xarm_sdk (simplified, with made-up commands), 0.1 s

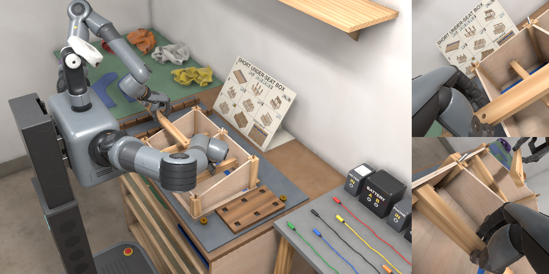R 438 -201 103, 28 -3 -96, 0 100 -3, 13, tips 17 32 123, 25 61 124, 6 62 124, -14 43 56. L 396 104 199, 9 1 -100, -99 -7 -9, 28, tips 15 -14 124, 24 -58 126, 6 -59 126, -12 -33 68. Base. Camera -204 -1165 1196, 42 66 -62, 84 -54 1
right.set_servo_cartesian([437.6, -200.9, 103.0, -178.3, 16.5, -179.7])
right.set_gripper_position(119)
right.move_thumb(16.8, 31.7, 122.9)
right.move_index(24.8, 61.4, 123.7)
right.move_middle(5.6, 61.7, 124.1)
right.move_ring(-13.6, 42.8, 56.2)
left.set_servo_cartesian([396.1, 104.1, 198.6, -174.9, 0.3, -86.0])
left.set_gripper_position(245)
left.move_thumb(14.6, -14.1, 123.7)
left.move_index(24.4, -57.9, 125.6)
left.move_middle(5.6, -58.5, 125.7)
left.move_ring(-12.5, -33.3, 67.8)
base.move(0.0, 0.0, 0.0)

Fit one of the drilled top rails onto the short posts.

right.set_servo_cartesian([437.5, -201.1, 102.7, -178.2, 16.5, -179.7])
right.set_gripper_position(124)
right.move_thumb(16.8, 30.6, 122.9)
right.move_index(24.8, 63.0, 123.8)
right.move_middle(5.6, 62.7, 124.1)
right.move_ring(-13.3, 42.0, 56.5)
left.set_servo_cartesian([396.0, 104.0, 198.9, -174.9, 0.3, -86.0])
left.set_gripper_position(110)
left.move_thumb(15.4, -24.8, 122.6)
left.move_index(24.4, -54.0, 124.4)
left.move_middle(5.6, -52.5, 123.3)
left.move_ring(-12.8, -33.3, 67.9)
